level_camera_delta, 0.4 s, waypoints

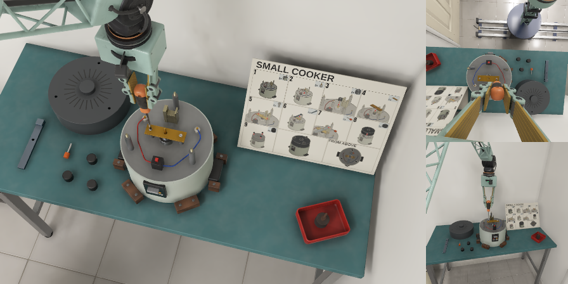R -164 1024 621, -1 100 -1, -94 -1 34, 32. Base. Camera 2141, 0 90 44, 100 0 0

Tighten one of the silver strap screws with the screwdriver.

R501503499500516501469 B500500500
